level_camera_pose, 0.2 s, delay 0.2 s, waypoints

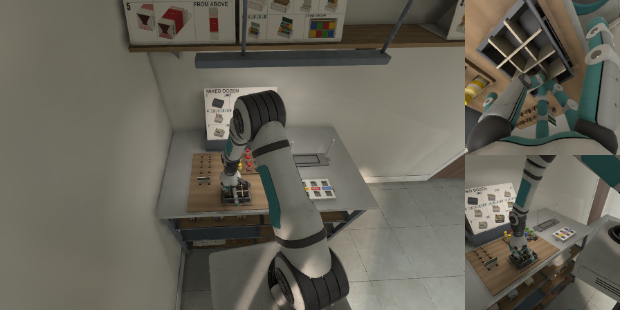R -13 888 522, -3 100 0, -100 -3 -4, 3, tips 0 -7 147, 97 -31 141, 6 8 148, -7 9 148, -98 -32 141. Base. Camera 961, 0 76 64, 100 0 0
R497722380497600500400497496003t500500500i500500500m500500500r500500500l500500500 B500500500

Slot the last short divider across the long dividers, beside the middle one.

R497723380497600500400497496004t500499500m500501500r500501500 B500499500
